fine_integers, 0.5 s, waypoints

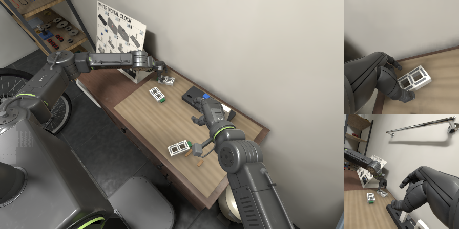R 466 -88 256, 5 67 -74, 66 54 53, 20, tips 13 16 104, 13 62 105, 5 36 62, -8 33 56, -18 33 50. L 629 254 53, 9 -19 -98, -90 -44 1, 39, tips 13 -4 104, 13 -75 105, 5 -37 62, -8 -34 56, -18 -32 50. Base. Camera 244 -268 696, 32 42 -85, 70 -71 -9
46578,-8845,25626,-9852,-25636,-10163,2023,1296,1638,10407,1278,6218,10538,544,3624,6193,-811,3343,5558,-1820,3310,4962,62938,25425,5326,25613,-15904,2621,3896,1274,-406,10424,1277,-7454,10510,514,-3670,6220,-835,-3396,5578,-1818,-3248,5027,0,0,0

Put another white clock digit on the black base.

46579,-8857,25623,-9850,-25639,-10174,2025,1292,1631,10406,1196,6208,10508,542,3625,6201,-813,3318,5548,-1804,3310,4954,63035,25232,2364,25612,-15906,2621,3887,1275,-438,10407,1284,-7510,10499,515,-3608,6204,-838,-3327,5566,-1799,-3242,5030,6,-1,0
